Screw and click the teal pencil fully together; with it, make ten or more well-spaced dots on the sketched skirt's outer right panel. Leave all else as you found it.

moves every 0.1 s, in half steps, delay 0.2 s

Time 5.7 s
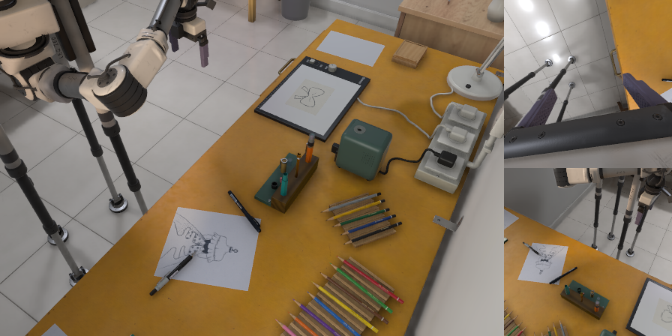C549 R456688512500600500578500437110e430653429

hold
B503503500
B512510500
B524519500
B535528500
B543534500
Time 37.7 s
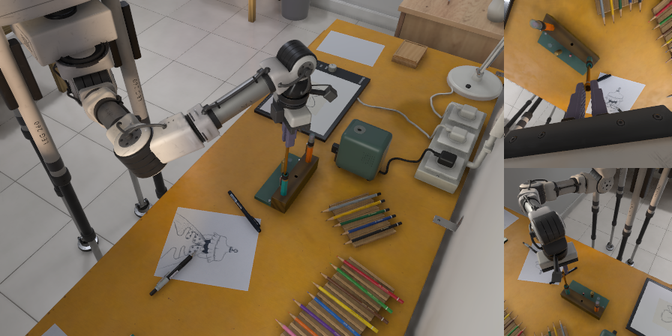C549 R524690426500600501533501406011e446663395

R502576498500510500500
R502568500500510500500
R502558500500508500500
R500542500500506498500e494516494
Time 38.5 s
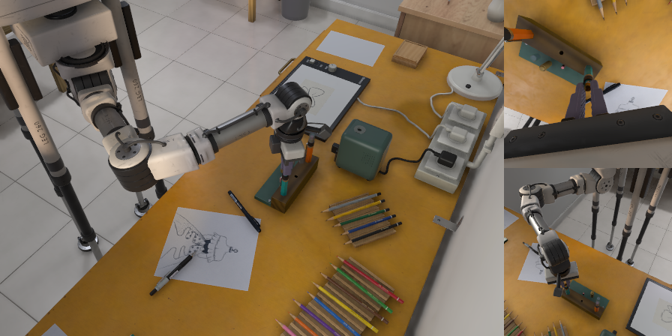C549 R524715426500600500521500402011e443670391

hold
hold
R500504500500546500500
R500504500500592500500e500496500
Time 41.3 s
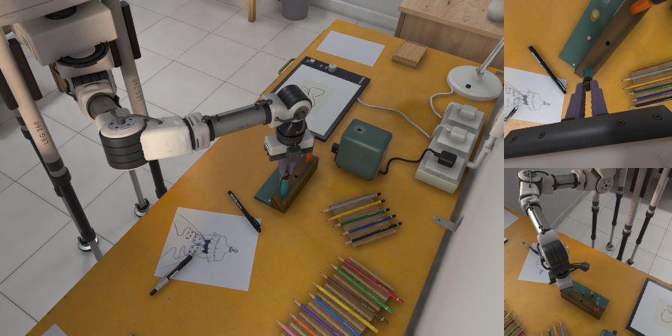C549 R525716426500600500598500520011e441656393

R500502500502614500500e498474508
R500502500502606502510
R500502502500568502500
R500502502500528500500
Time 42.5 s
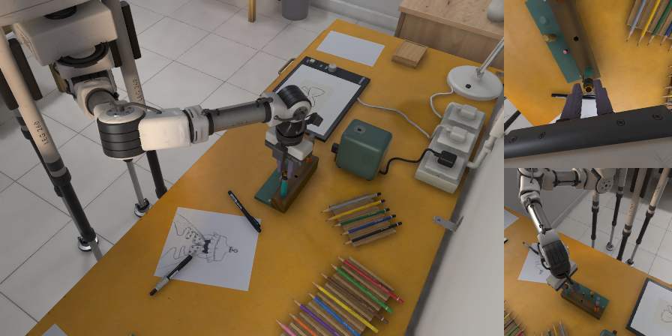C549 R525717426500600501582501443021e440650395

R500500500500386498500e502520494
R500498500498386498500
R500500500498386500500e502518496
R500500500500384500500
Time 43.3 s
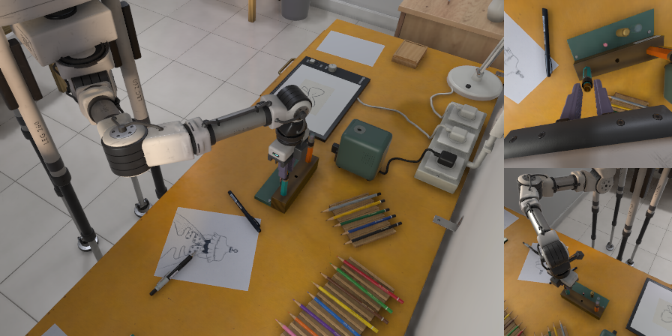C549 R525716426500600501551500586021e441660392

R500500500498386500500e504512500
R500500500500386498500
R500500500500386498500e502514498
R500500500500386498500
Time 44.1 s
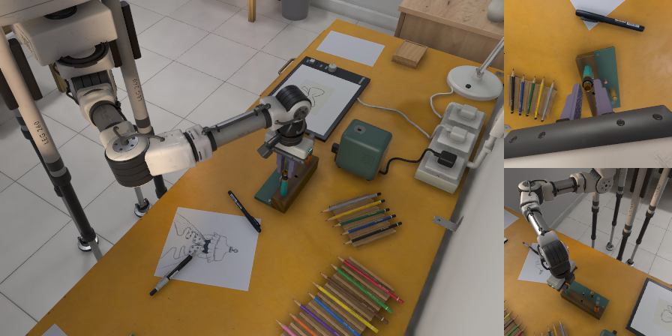C549 R525716426500600501410500544021e442666391

R500500500500386500500
R500500500500386498500e498508498
R500500500500386498500
R500500500500386498500e502508500
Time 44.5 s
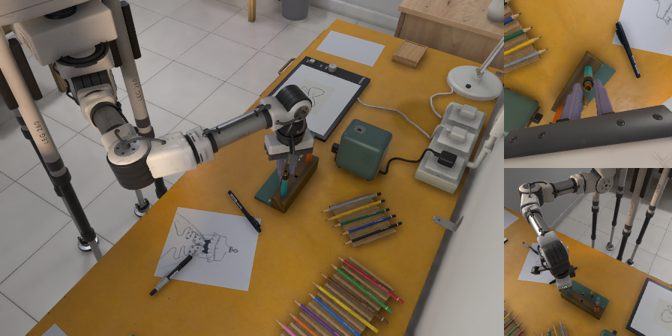C549 R524716426500600501406500465021e442669391

R500500500500384500500
R500500500498384498500e502508500
R500500500500386498500
R500500500500394498500e500502500
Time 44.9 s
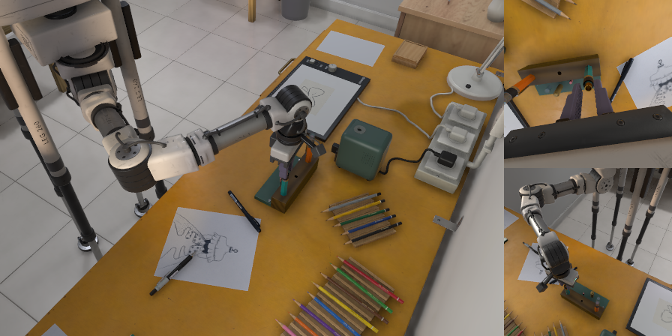C549 R525716426500600501462501407021e442671391

R500500500500432500500
R500500500500472500500
R500498500
R500500500500500500479
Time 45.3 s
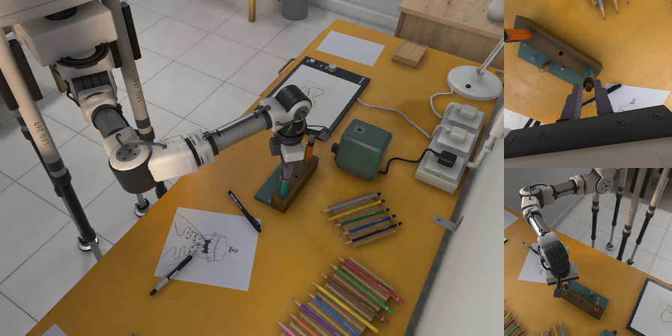C549 R525716426500600501522501402021e443672391

hold
hold
hold
hold
hold
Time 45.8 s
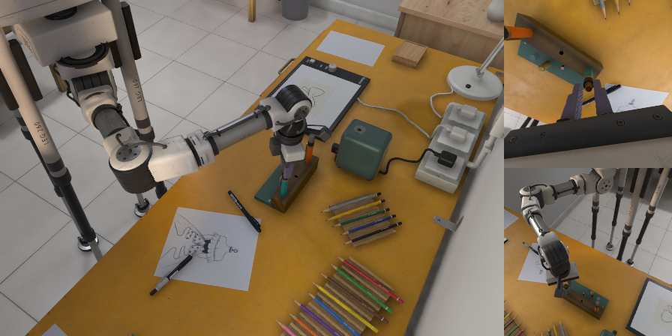C549 R525716426500600501523501403012e443672391

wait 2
R500500500500546500500
R500500500500592500500e500494500
R500500500500612502500
R500500500500614502500e498490500
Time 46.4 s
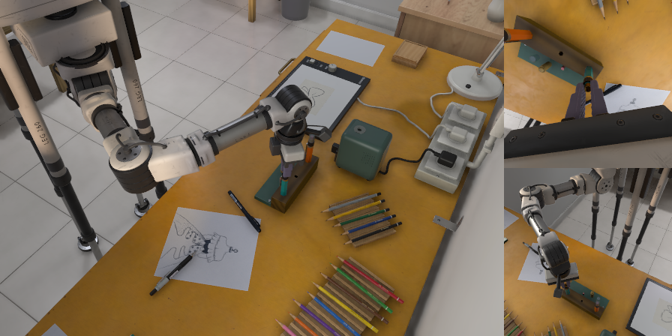C549 R525716426500600501512501401011e443672391

R500500500500614502500
R500500500500614502500e496486500
R500500500502614500500
R500500500500616500500
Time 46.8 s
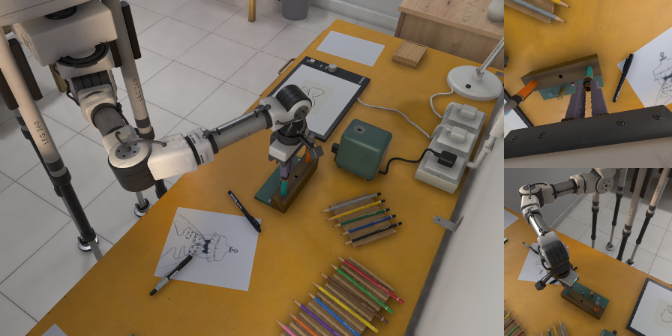C549 R525716426500600500436500423011e442670391

R500500500500616502500e498492500
R500500502502614502500e500484502
R500500500502614502500
R500500500502614502500e500488502
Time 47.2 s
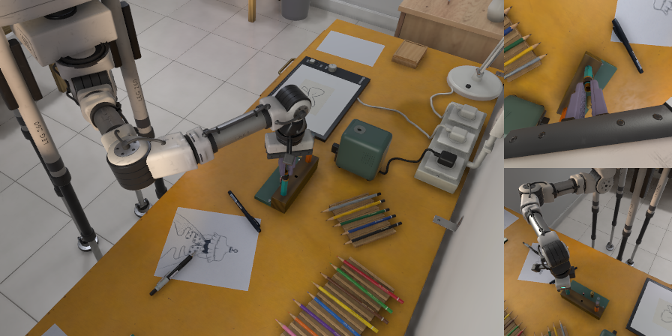C549 R525716426500600500400500495011e442668391

R500500500500614502500
R500500500500614502500e498484502
R498500502500614500500
R498500500502616500500e496486500
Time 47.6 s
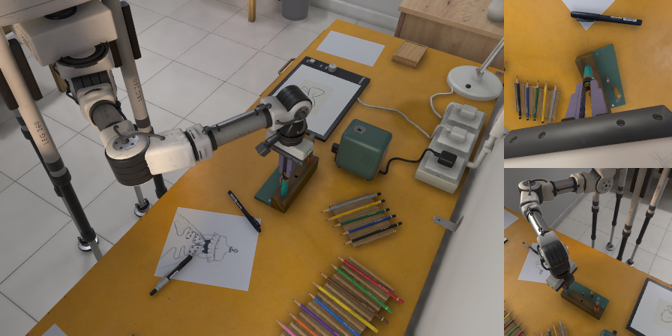C549 R525716425500600501428499570010e442666391

R500500500502616502500
R500500500502614502500e500482504
R500500502500614502500
R500500502502614502500e498480504
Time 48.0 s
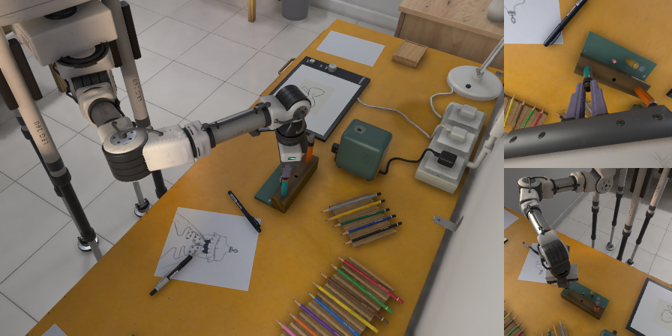C549 R525716425500600501503499600010e441663392

R500500500502614500500
R500500500502614500500
R500500500500614500500e498480504
R500500500500614502500
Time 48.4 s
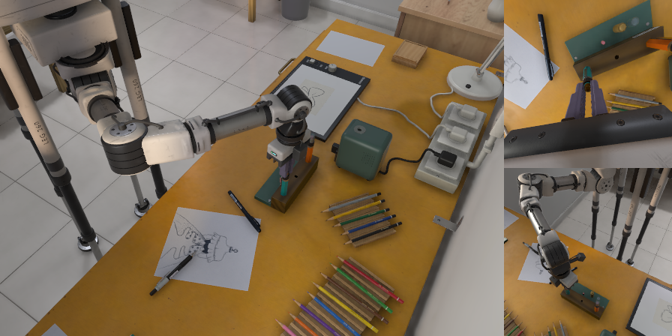C549 R525716426500600500575500566010e441659392

R500500502502614502500e498472508
R500500500502616500500
R500500500500616500500
R500500500500606502510e498476508
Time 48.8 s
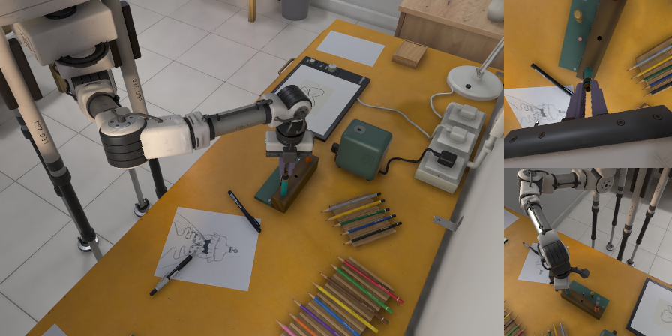C549 R525717426500600501600500491010e441654394

R500500500500568502500
R500500500500528500500
hold
hold
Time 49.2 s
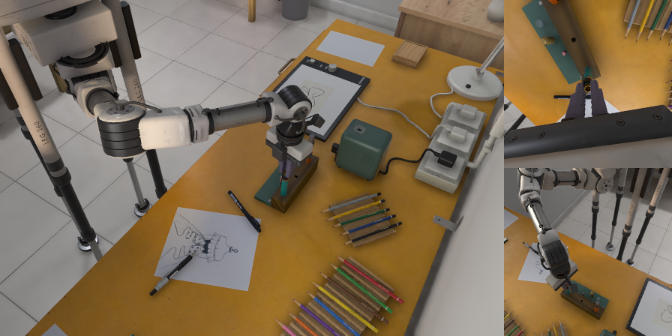C549 R525716426500600500570500429010e440650395

hold
hold
hold
R500500500500492500500
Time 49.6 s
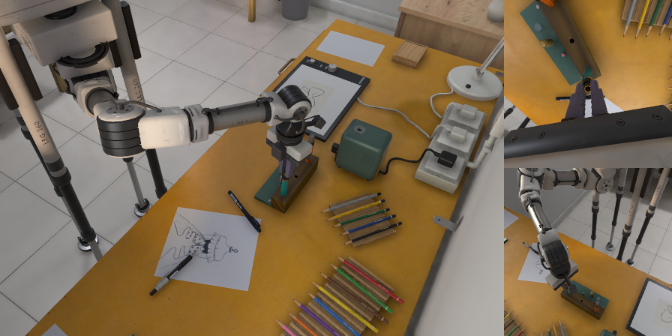C549 R525717426500600500568500427016e440650395

R500500500500454500500
R500500500500414500500
R500500500500394500500e502520494
R500500500500390498500
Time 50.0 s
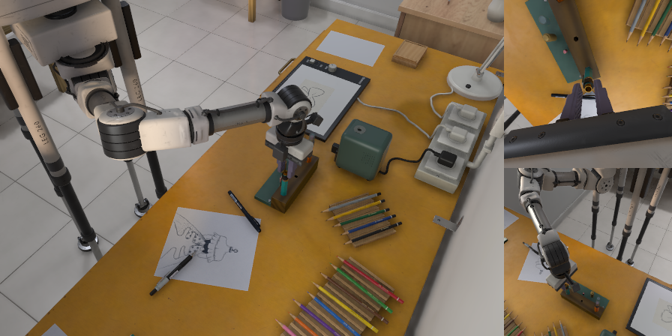C549 R525717426500600501582501443020e440651395

R500500500500388498500e500520494
R500500500500388500500
R500500500498388500500e502518496
R500500500498388498500
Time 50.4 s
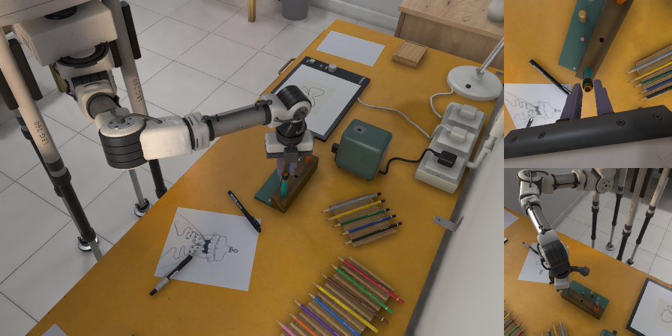C549 R525717426500600501598500519020e440656393

R500500500500388498500e500514496
R500500500500388500500
R500500500500388500500
R500502500500388500500e502516498
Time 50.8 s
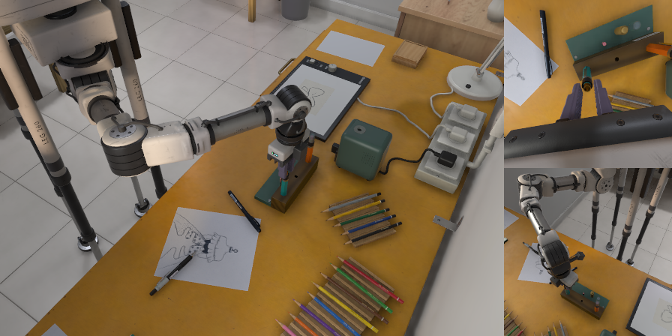C549 R525716426500600501555499584020e441660392

R500500500500390498500
R500500500500390498500e500510498
R500500500500388498500
R500500500498388498500e504510500
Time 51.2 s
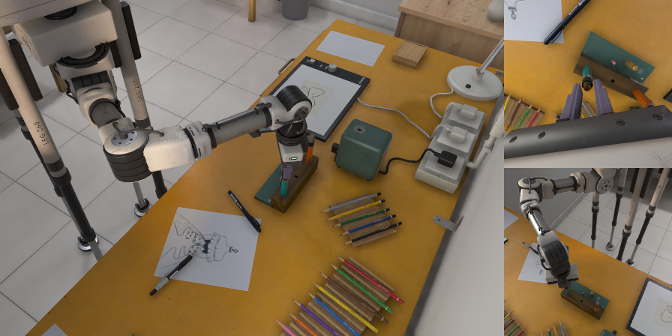C549 R525717426500600501478499598020e441663392

R500500500498388498500
R500500500498388500500e502508500
R500500500500388500500
R500500500500388500500e502508500
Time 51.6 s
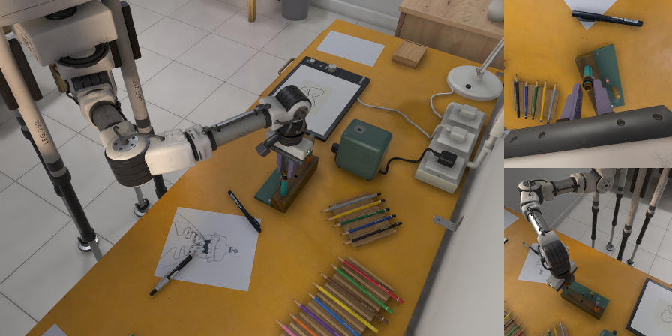C549 R525717426500600501414500552020e442666391

R500500500500388498500
R500500500500388498500e502506500
R500500500500388498500
R500500500498388498500
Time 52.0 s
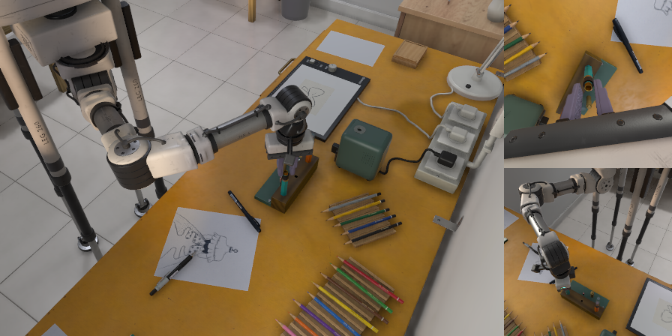C549 R525717426500600501403500474020e442668391

R500500500498388498500e502508500
R500500500500390500500
R500500500500390500500e500504500
R500502500500396498500
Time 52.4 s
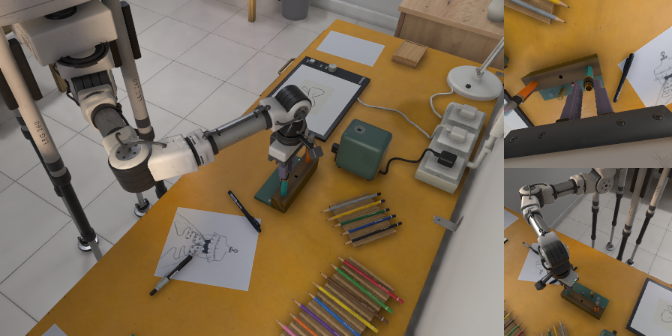C549 R525716426500600500452500413020e442671391

R500500500500432498500
R500500500500474500500
R500500500
R500500500500500500479
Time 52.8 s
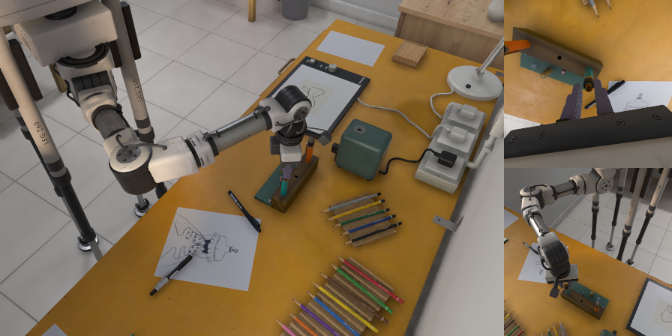C549 R525717426500600501509501400020e443672391

hold
hold
hold
hold
hold
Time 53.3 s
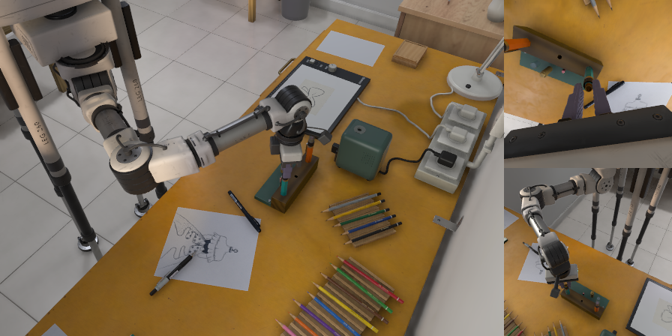C549 R525717426500600501509501400017e443672391

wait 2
R500500500500536500500e500494500
R500500500500570502500
R500500500500588502500e498490500
R500502500500586502500
